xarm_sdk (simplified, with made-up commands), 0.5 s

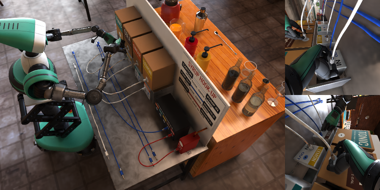R 648 3 985, 74 -3 -67, 1 100 -3, 14, tips 18 27 106, 17 67 108, 6 44 66, -10 43 58, -22 41 52. L 648 189 855, 75 -8 -65, 2 99 -10, 13, tips 19 -27 107, 17 -68 108, 6 -44 66, -10 -41 57, -22 -40 52. Base. Camera 286 -1159 2192, 22 51 -83, 92 -40 0
right.set_servo_cartesian([648.0, 3.5, 984.6, -177.8, 47.7, -179.1])
right.set_gripper_position(122)
right.move_thumb(18.5, 26.7, 106.3)
right.move_index(17.2, 67.0, 107.8)
right.move_middle(6.4, 43.9, 66.1)
right.move_ring(-9.7, 42.6, 57.7)
right.move_little(-22.1, 40.6, 51.7)
left.set_servo_cartesian([648.1, 189.1, 854.9, -171.0, 48.6, -174.1])
left.set_gripper_position(119)
left.move_thumb(19.2, -27.5, 107.1)
left.move_index(17.2, -67.5, 107.7)
left.move_middle(6.3, -44.4, 65.8)
left.move_ring(-9.8, -41.4, 57.3)
left.move_little(-21.7, -39.7, 52.3)
base.move(0.0, 0.0, 0.0)

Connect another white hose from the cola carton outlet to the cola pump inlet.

right.set_servo_cartesian([632.6, 3.2, 985.4, -161.8, 55.8, -165.2])
right.set_gripper_position(134)
right.move_thumb(17.2, 26.1, 106.3)
right.move_index(17.1, 67.7, 107.7)
right.move_middle(6.4, 43.5, 73.4)
right.move_ring(-9.7, 40.8, 65.3)
right.move_little(-21.4, 40.1, 58.0)
left.set_servo_cartesian([630.3, 188.1, 853.4, -184.5, 57.1, -183.7])
left.set_gripper_position(134)
left.move_thumb(17.5, -26.0, 106.7)
left.move_index(17.0, -69.2, 107.6)
left.move_middle(6.3, -44.1, 73.3)
left.move_ring(-9.8, -40.1, 65.0)
left.move_little(-20.7, -39.5, 59.0)
base.move(-0.2, -0.1, 0.0)
